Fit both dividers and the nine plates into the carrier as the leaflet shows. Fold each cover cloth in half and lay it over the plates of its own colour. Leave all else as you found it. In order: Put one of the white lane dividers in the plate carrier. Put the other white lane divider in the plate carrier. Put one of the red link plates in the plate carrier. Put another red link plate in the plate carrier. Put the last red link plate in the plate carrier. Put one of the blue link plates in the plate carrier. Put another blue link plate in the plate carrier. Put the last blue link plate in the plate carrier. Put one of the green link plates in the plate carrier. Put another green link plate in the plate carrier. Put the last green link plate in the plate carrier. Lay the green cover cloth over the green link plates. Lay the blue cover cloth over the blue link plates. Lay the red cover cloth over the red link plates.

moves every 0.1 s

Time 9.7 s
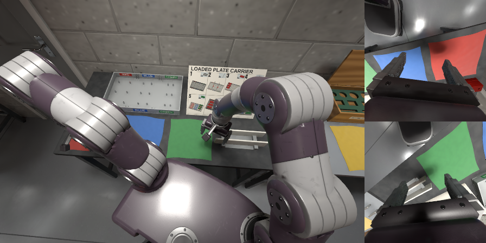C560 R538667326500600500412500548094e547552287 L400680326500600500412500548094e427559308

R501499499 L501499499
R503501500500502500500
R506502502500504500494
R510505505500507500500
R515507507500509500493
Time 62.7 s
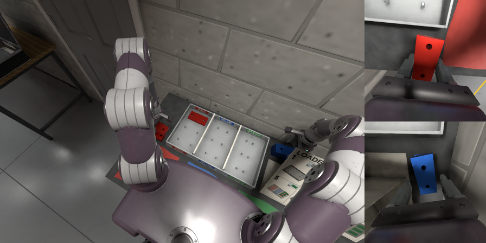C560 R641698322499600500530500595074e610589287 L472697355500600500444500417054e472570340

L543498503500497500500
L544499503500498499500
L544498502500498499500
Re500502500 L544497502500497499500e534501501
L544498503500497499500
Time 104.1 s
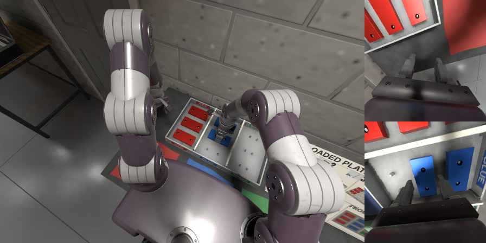C560 R552690338500600501549499587063e555576300 L476671359501600500414501448050e476549329

R505469499500499500503
R519475499
R534485499500499500500
R543494498
R547498498499498500503
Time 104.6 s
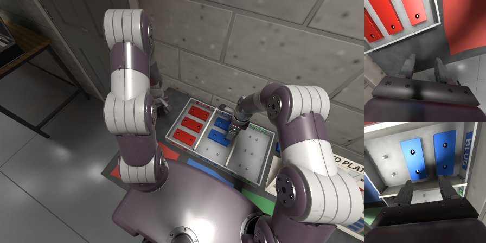C560 R566681338500600501547500588069e562568296 L476671359501600500414501448050e476549329

R548499499
R548500498500498500500
R548500498500498499500
R548499499500498499503
R548499498500498499500
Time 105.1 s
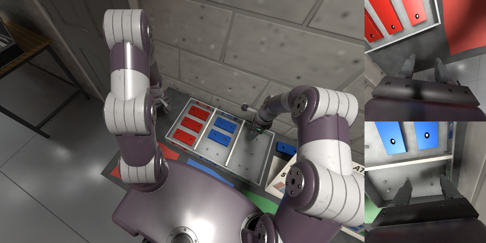C560 R591681338499600500544500590072e577570295 L476671359501600501414501448050e475549329

R548499497
R548500494500498499500
R547500491
R546500488500498499500
R546499486500498499503
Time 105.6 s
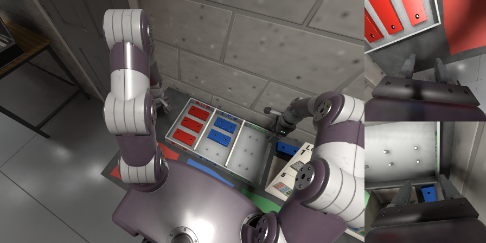C560 R613681335499600500541500591072e591574292 L476671359501600501414501448050e475549329

R545500482500498499500
R544500480
R542500479500498499500
R540502480
R530510484
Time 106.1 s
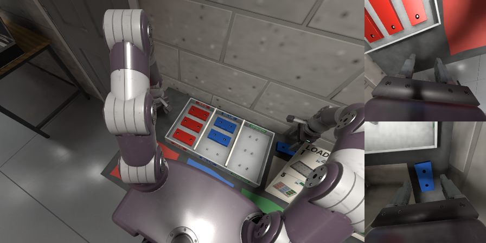C560 R637682325499600500538500592075e604577286 L476670359501600501414501448050e475549329

R519517490500499499500
R508521495
R502523498
R500523499
R499522499
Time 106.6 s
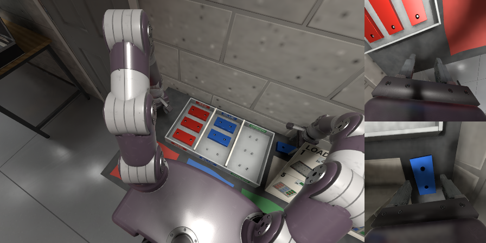C560 R641694323500600500538500593075e608586287 L476670359501600501414501448050e475549329

R499519499
R499516499
R500511499
R500507500
R499503499
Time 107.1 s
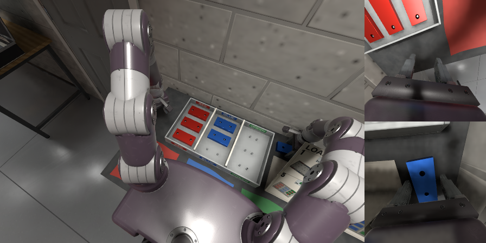C560 R641701323500600500538500593075e609592288 L476670359500600501414501448050e475549329

R499501499
hold
hold
R500499499500500500460
R500499499500500500460
R500499499500500500460
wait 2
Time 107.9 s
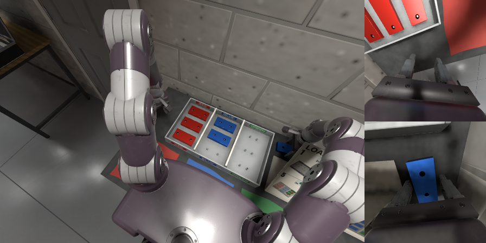C560 R641701323500600500538500593057e609593288 L476670359500600501414501448050e475549329

R499499500500500500460
R500499500501500500490
R500499500501500500490
R500499499500500500490
hold
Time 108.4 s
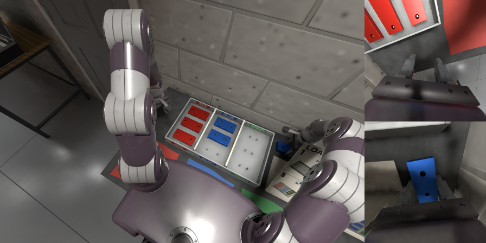C560 R641701323500600500538500593054e609593288 L476670359500600501414501448050e475549329

hold
hold
R499499499501500500500
hold
hold
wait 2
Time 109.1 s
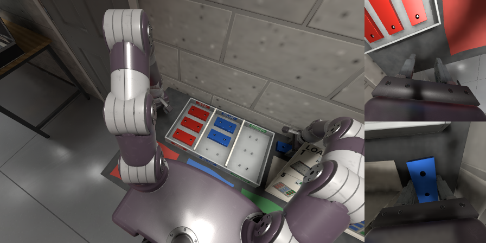C560 R641701323500600500537500593054e609593288 L476670359500600501414501448050e475549329

R499499500
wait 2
R499494500
R499489499
R500482499
R499477499
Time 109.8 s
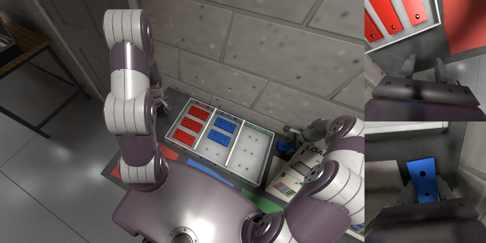C560 R640698323500600500538500593054e608589287 L476670359500600500414501448050e475549329

R500470500
R499466499
R497464500
R491467503
R479477509500501500500
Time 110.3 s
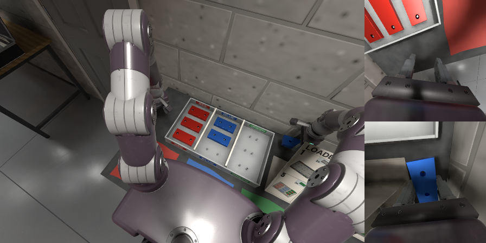C560 R639682324500600500538500593054e605577285 L476670359500600500414501448050e475549329

R467488514500502500500
R459495517500502501500
R457497517500502501500
R457498515
R457497512500502500500
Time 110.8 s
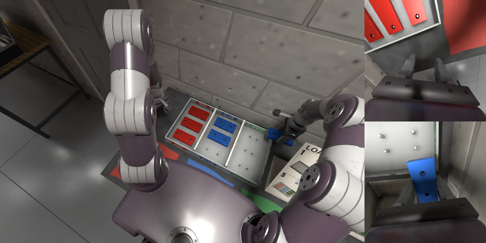C560 R619679332500600500541500591054e594572290 L476671359500600500414501448050e475549329

R455498507
R455497503501502501500
R455498499
R456498495500502501500
R456498491
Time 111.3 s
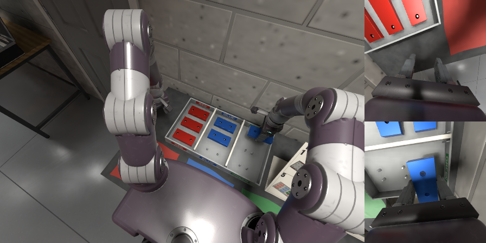C560 R596679333500600500544500590054e581567292 L476671359500600500414501448050e475549329

R456498489500501500500
R456498488500501500500
R456498488500502501500
R456499487
R456499487500501501500
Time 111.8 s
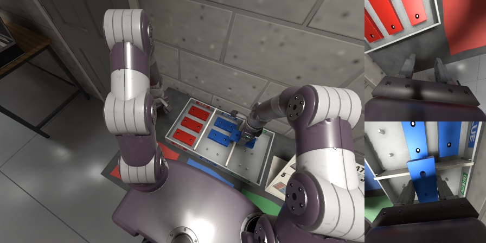C560 R573679328500600501546499589054e567562290 L476671359500600500414501448050e476549329

R456498487500501501500
R456498488
R457498488500501501500
R458500487500502500500
R463504489
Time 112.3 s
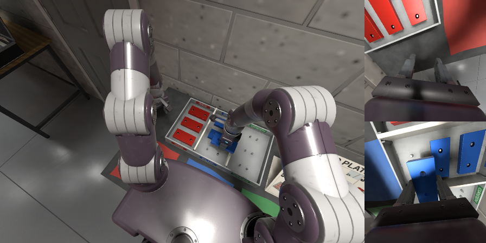C560 R550679322500600501548499588054e553560288 L476671359500600500414501448050e476549329

R470509491500501501500
R483515495
R494518497
R499518498
R499515499
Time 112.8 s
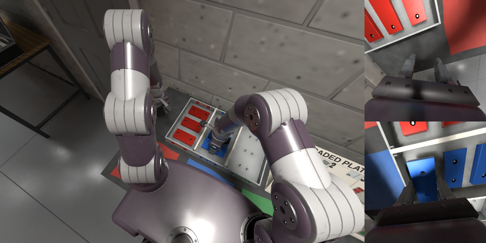C560 R541687320500600500549500587054e548566291 L477671359501600500414501448050e476549329

R500510499
R500506499
R500503498
hold
hold
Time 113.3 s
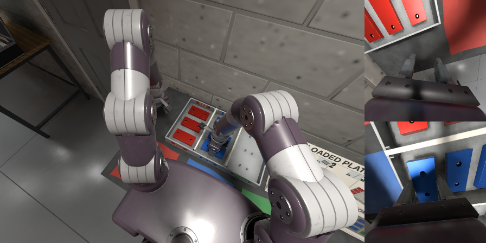C560 R541691320500600500549500587054e547569293 L476671359501600500414501448050e476549329

hold
hold
R501498499
hold
R501498499
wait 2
R501499498
R501501497500499500500
R501503497
R501503498500499500500
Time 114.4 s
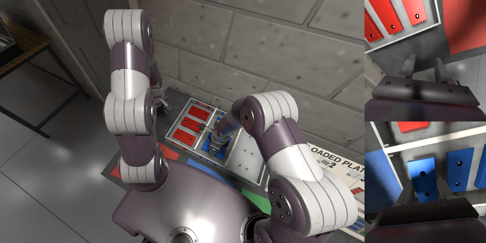C560 R542692319500600500548500588054e547570293 L476671359501600500414501448050e476549329

R501503498
R501503498
R500504499
R500504499
R500503499
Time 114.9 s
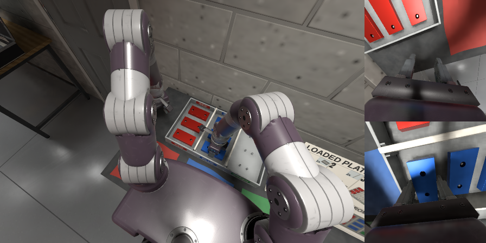C560 R542695319500600500548500588054e547572294 L476671359501600500414501448050e476549329

R501503499
R501503499
R501503499
R500503498
R500504498
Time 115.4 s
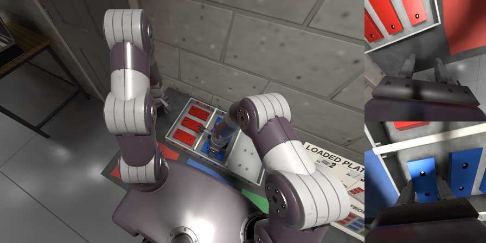C560 R542697319500600500548500588054e547574295 L477671359501600500414501448050e476549329

R501504499
R501504499
R501504499501500500500
R501498499
hold
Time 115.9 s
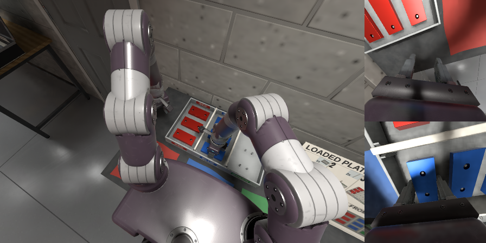C560 R542698319500600500548500588054e547575296 L477671359501600500414501448050e476549330

R501499499500500500500
hold
hold
hold
R500499498501500500514
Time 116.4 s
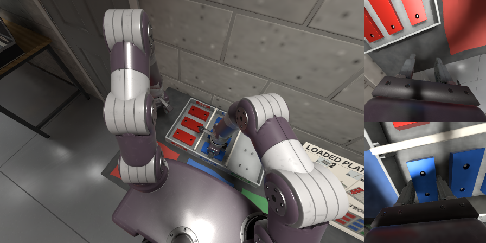C560 R542698319500600500548500588054e547575296 L477671359501600500414501448050e476549329

R500499498501500500509
hold
R501499499500500500500
hold
hold
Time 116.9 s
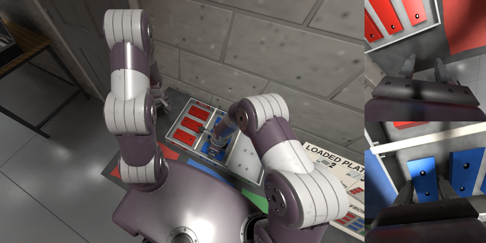C560 R542698319500600500548500588063e547575296 L477671359501600500414501448050e476549329

hold
R500495499
R500490499
R500484499
R500479499
R500473500
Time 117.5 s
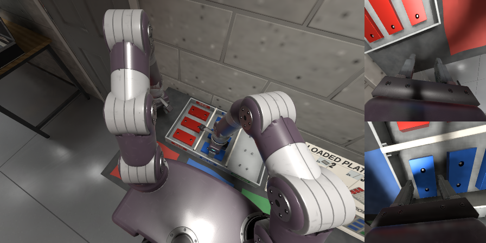C560 R542692319500600500548500588063e547570293 L477671359501600500414501448050e476549329

R502470501499500500503
R513474508
R526482517499501500500
R535491524
R539497527500501500504
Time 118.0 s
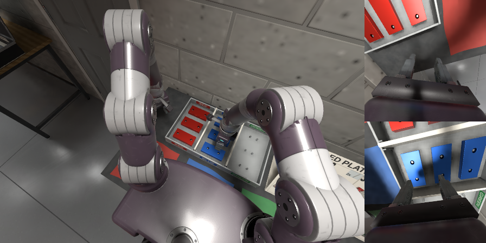C560 R551681326500600499548501588066e554563292 L477671359501600501414501448050e476549330

R541499528
R542499528501502499500
R541499528
R541499527501501499504
R536500524
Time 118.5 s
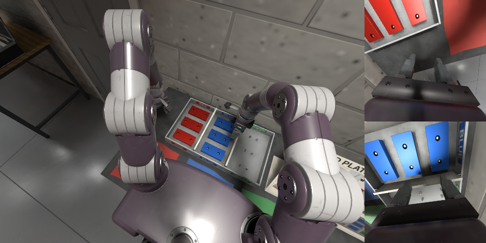C560 R572681341499600500550501586074e567569297 L476671359501600501414501448050e476549329

R530500520500501499500
R523499515
R516499510501501500500
R508500504
hold
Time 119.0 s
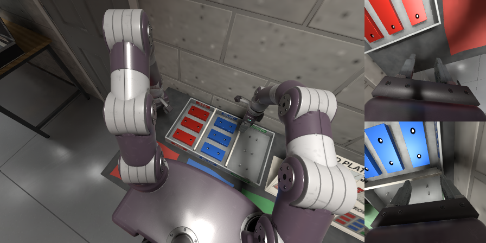C560 R582681348499600500551501586074e573574300 L476671359501600501414501448050e475549329

R501499499
hold
B500499500
B501492500
B502480500
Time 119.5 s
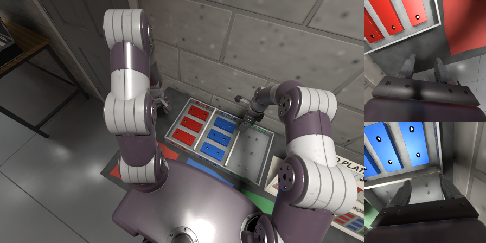C560 R583680348500600500551500586074e574574300 L477671359501600500414501448050e476549329

B503466500
B505453500
B506444500
B506439501
B506438501
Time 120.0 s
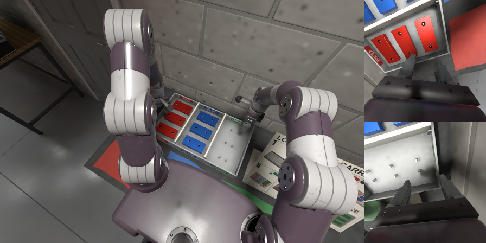C560 R582681348499600500552500586074e573574300 L477670359500600501414501449050e476549329

B506442500
B505449500
B504458500
B503471500
B502486500
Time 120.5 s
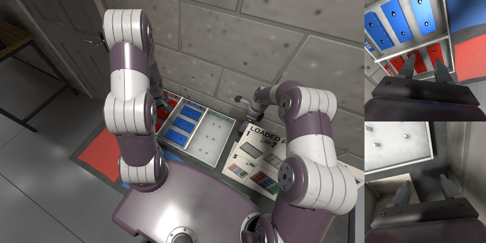C560 R581681349499600500551500586074e570574301 L475670360500600501414500448050e473549330

hold
hold
hold
hold
hold
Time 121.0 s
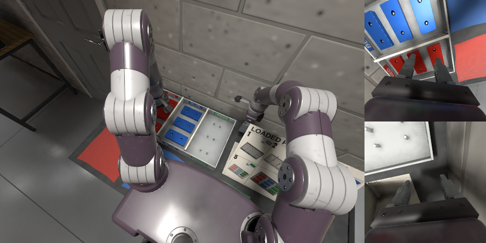C560 R582681349500600500551500586074e573574300 L476671359501600500414501448050e476549329

R507499495
R511499493
R517499489500501500500
R523499486
R530499482500501500500
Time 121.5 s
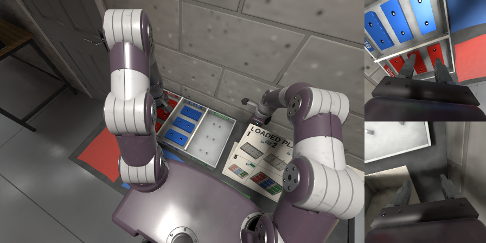C560 R591680344499600500552500585074e577573298 L476671359501600500414501448050e476549329

R535500478500501500500
R538500477500502499500
R538499478
R537499478500502500500
R538500478500502500500
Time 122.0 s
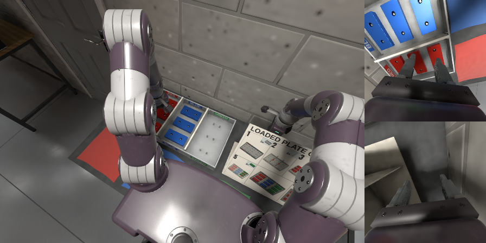C560 R610681333499600501555500583074e588571292 L476671359501600500414501448050e475549329

R538501478500502499500
R538502478499503499500
R537502478499503499500
R537502479500503500500
R537502479500503500500
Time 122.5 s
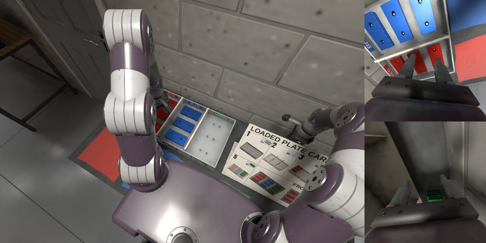C560 R630682322499600500559500581074e600573286 L476670359501600500414501448050e475549329

R537502478500503499500
R538502478500503499500
R538502478500503499500
R537502479
R536501480500502499500
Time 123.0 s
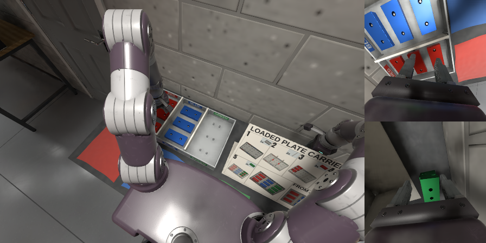C560 R650684311499600501563500578074e611577279 L476670359501600501414501448050e475549329

R532501481500503499500
R526501484
R519501488499502500500
R513500492
R507499496500501499500
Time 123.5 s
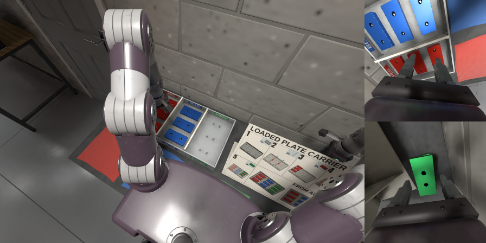C560 R661684305499600500565501576074e618582274 L476670359500600501414501448050e475549329

hold
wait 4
R499499500
hold
hold
hold
